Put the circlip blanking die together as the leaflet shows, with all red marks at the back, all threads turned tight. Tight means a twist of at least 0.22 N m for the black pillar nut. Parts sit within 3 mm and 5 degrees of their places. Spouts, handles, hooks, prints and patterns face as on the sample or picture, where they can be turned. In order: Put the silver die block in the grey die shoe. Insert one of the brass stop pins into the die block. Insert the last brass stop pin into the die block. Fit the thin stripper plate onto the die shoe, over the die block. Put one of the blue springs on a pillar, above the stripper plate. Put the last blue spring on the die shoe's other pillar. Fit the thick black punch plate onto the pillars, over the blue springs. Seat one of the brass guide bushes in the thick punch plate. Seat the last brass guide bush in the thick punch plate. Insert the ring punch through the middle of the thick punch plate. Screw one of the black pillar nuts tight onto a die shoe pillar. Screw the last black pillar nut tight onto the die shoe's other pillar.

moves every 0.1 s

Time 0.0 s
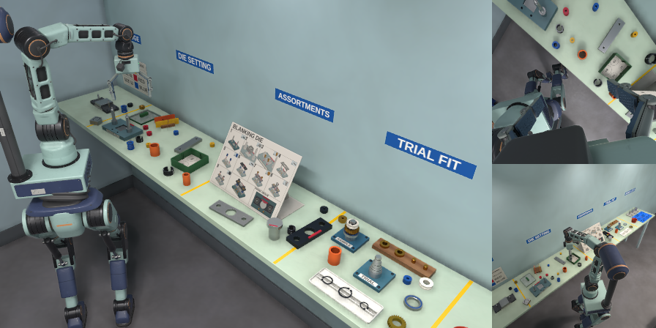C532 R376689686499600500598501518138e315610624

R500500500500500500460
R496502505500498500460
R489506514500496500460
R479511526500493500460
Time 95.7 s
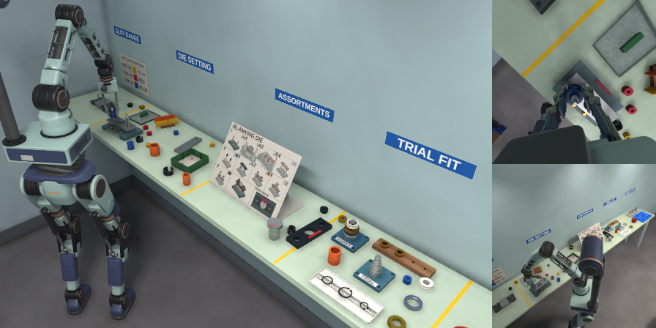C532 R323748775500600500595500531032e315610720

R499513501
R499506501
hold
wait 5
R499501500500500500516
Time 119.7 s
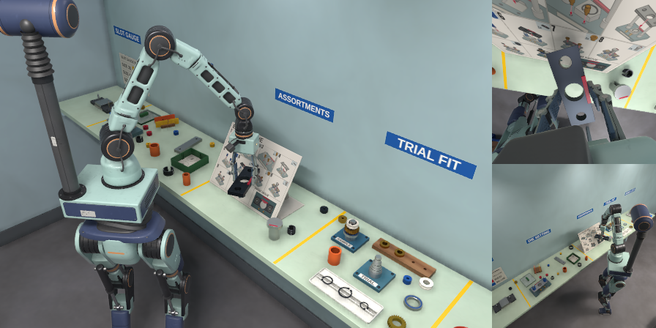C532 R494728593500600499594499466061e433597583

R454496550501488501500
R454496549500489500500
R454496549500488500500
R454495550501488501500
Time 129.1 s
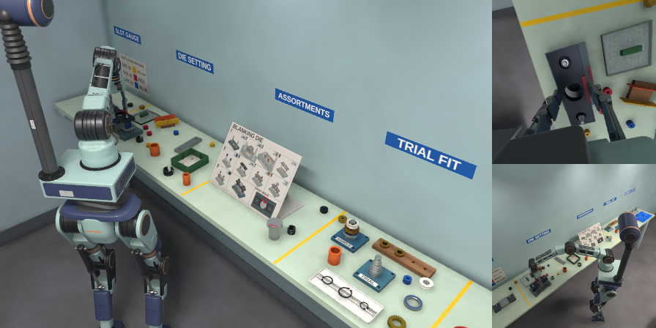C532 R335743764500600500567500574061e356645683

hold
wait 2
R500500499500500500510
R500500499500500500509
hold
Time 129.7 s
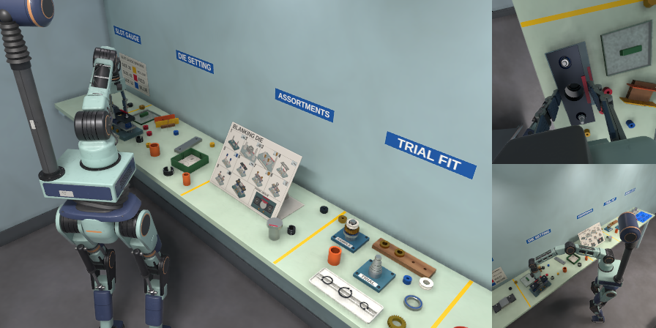C532 R335743764500600500567500574068e356645683

hold
R500498499
R500490499
R500480499
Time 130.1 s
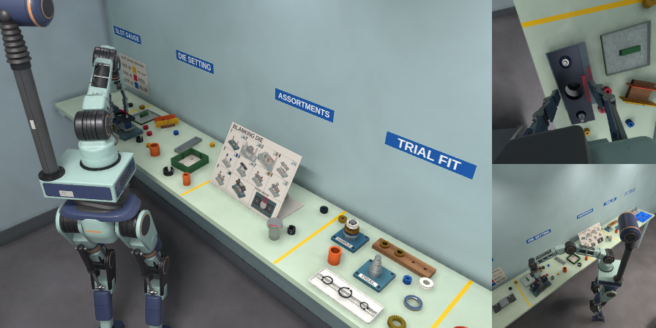C532 R335741763500600500567500574070e356643682

R501472499
R501470500
R500476500
R500486500
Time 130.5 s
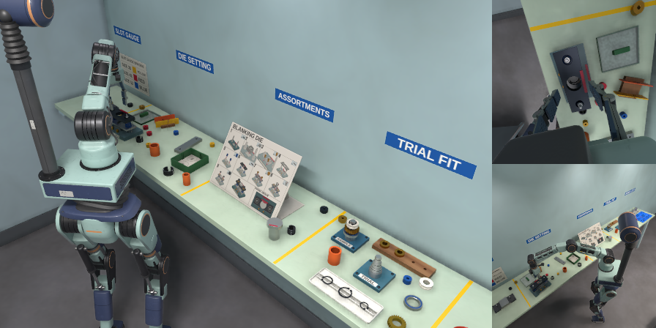C532 R335730763500600500567500574070e356639680

R500494500
hold
hold
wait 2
R500501500
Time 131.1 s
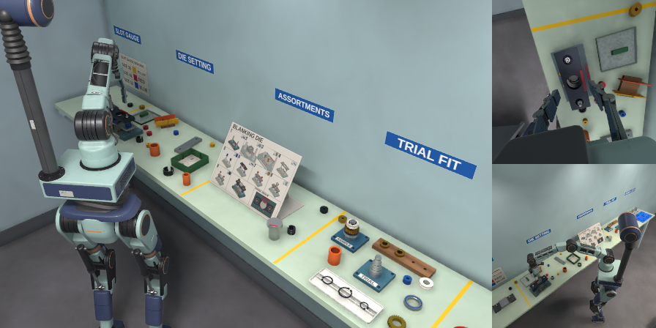C532 R335728763500600500567500574070e356638680

R500502501
hold
hold
hold
hold
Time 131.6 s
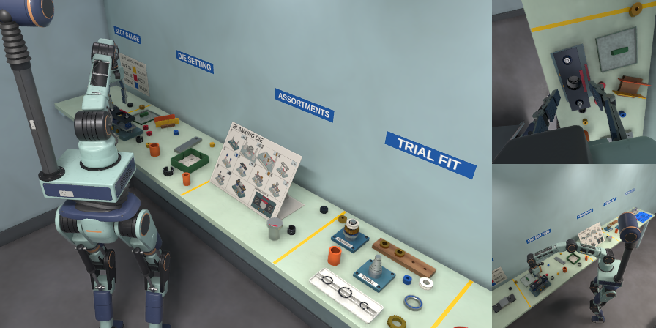C532 R335728764500600500567500574070e356639680

B499498500
B497496500
B494493500
B492490500
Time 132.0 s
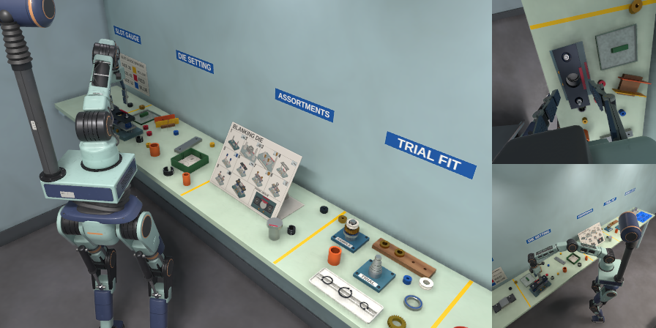C532 R337728762500600500567500574070e357639679

B490488500
B488485500
B486482500
B484480500
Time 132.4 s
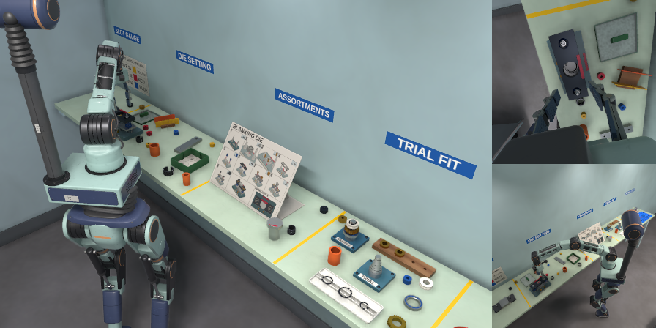C532 R342728756500600500567500574070e363639673

B482477500
B480476500
B478473500
B477471500
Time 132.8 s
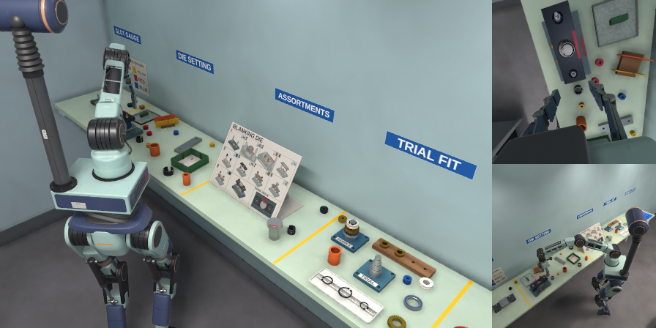C532 R353728745500600500567500574070e372639664

B475468500
B474467500
B473466500
B471465500
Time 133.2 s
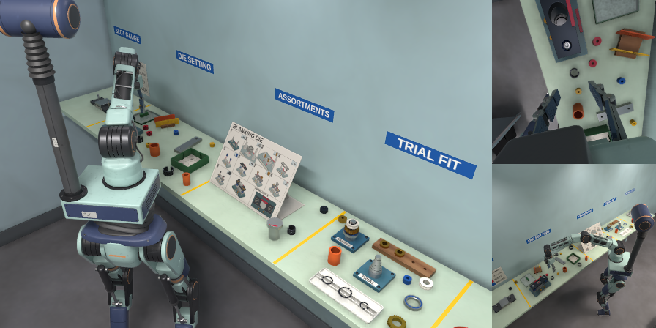C532 R366728732500600500567500574070e385639651

B471464500
B470462501
B469461501
B468460500
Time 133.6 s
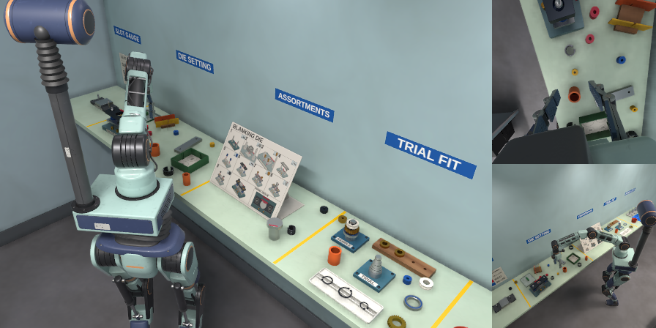C532 R381728717500600500567500574070e400639636

B468460500
B468461500
B469461500
B469460500
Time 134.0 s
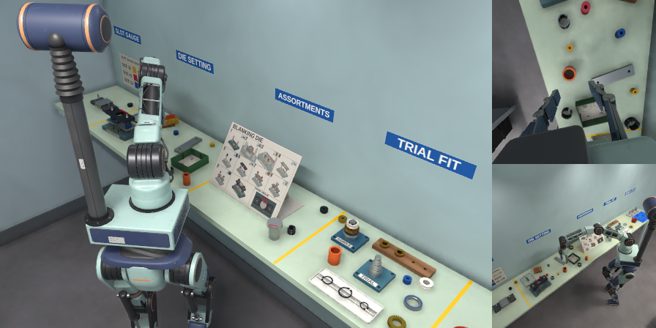C532 R396728701500600500567500574070e415639620

B468460500
B468461500
B469462500
B470462500
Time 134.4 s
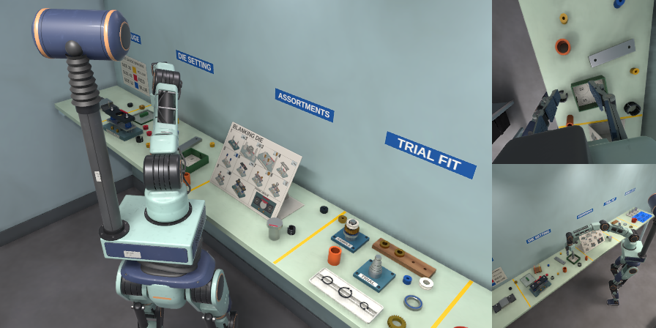C532 R412728686500600500567500574070e431639605

B472464500
B472465500
B473467500
B475468500
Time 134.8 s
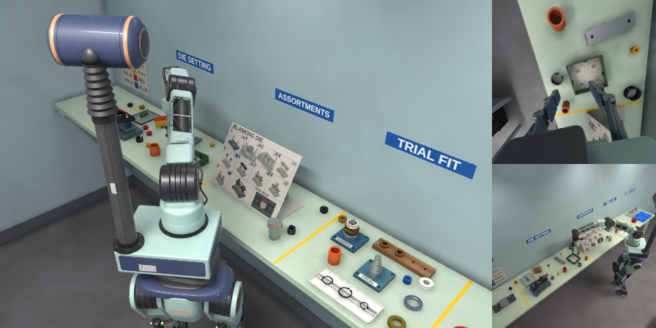C532 R424728674500600500567500574070e444639591

B477470500
B477472500
B479475500
B481476501
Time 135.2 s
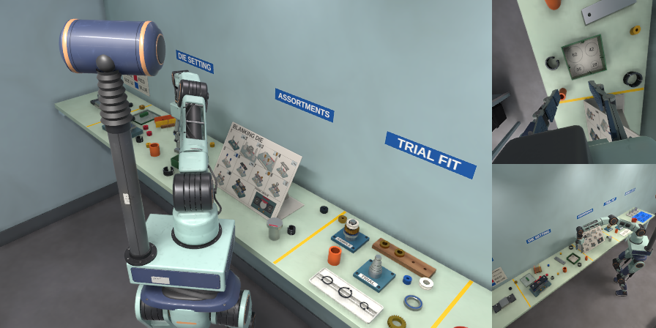C532 R436728662500600500567500574070e455639580

B483478501
B485481500
B487484499
B489487500
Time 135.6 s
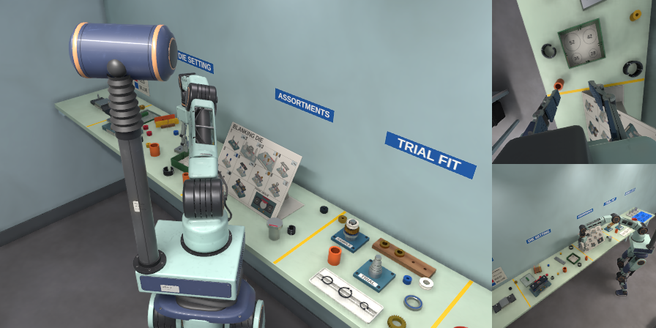C532 R442728655500600500567500574070e463639572

B491489500
B494492500
B496495500
B498497500
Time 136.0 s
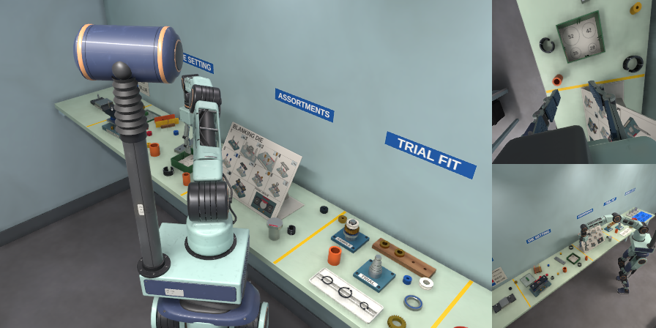C532 R446728652500600500567500574070e466639569

hold
hold
hold
hold
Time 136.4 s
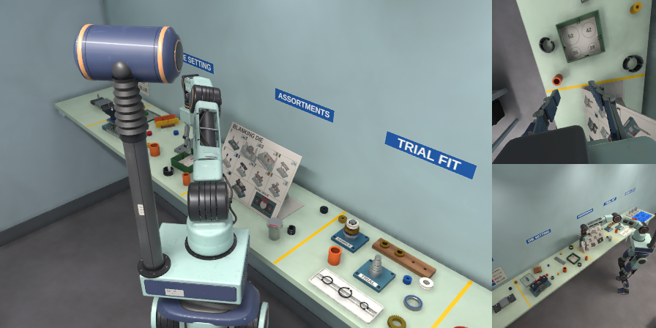C532 R446728652500600500567500574070e466639569

R508500493500501500479
R517500484500502500500
R528499474500504500500
R536500466500505500500
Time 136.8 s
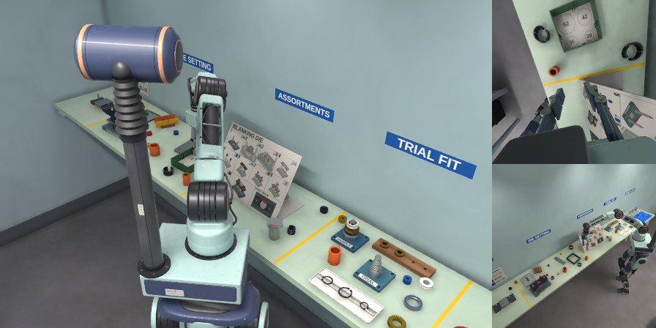C532 R455729643500600500570500571049e471630564

R542500460500506500500
R546500457500507500500
R547501456499507500500
R548502455499506500500
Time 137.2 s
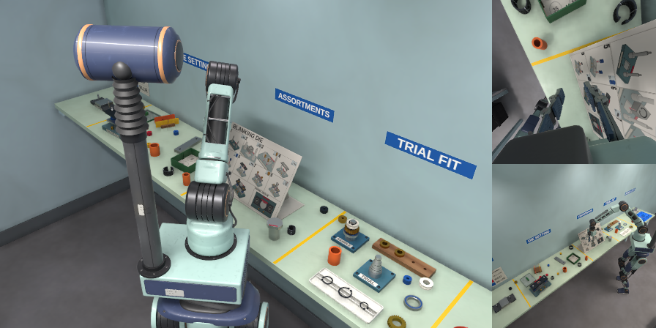C532 R474729625500600501577499564049e481614552

R548501455499506500500
R548500455499507500500
R547501456499507500500
R548502456499507499500
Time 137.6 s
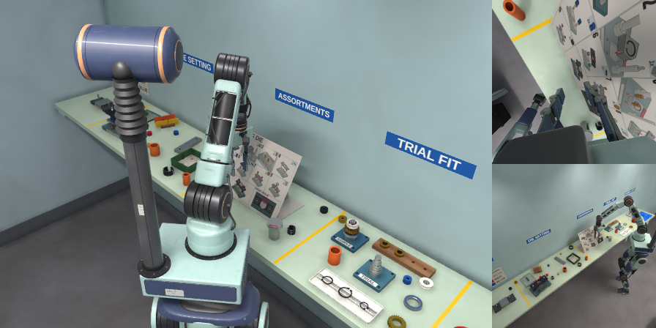C532 R495729605500600501583499556049e489604539

R548501456499507500500
R547500456499506500500
R548501456499506500500
R548501456499507499500
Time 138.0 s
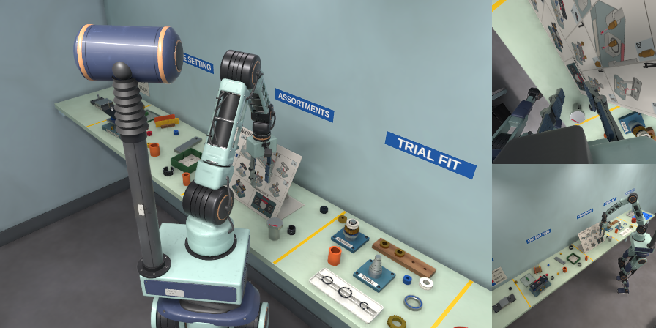C532 R515730586500600501588500547049e495598527

R549501457499507499500
R550500459499507500500
R553501460499507500500
R554501463499507500500
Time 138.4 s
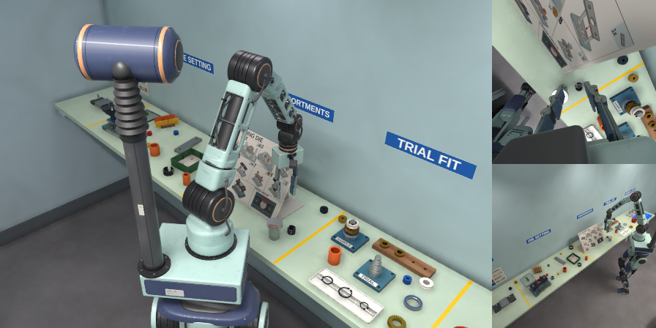C532 R534730570500600500592500539049e502596519

R556501465499507499500
R557501468500507499500
R558501471500507500500
R559501474500507500500
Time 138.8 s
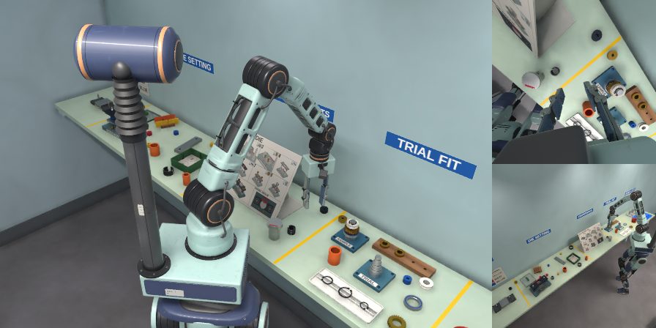C532 R562730555499600500596501528049e511599514

R561500476499507499500
R561500477499507499500
R561501477500507499500
R560501478500507499500
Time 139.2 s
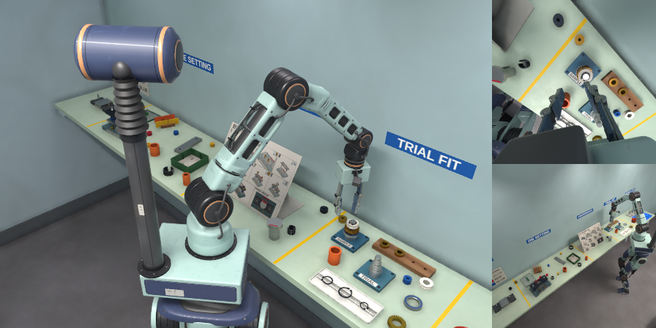C532 R588730545499600500598501518049e525606513

R561501477500507499500
R562501477500507499500
R562501477500507499500
R559504478500506499500
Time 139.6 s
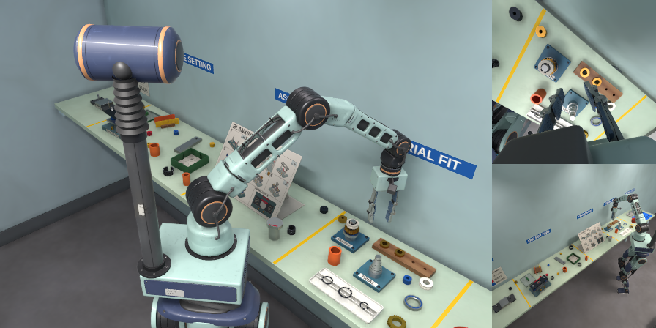C532 R614731535499600499600501507049e539619511

R555518480501506499500
R546533483501505499500
R528544490500503499500
R511546497
